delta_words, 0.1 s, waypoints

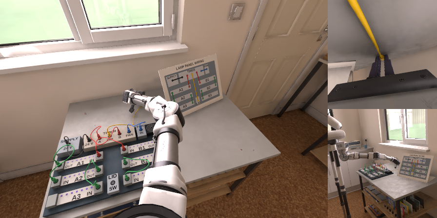R -116 638 770, 30 64 71, -92 0 40, 11. Base. Camera 654, 0 69 72, 100 0 0

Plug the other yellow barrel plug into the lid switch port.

R right 1 close 11 B500500500
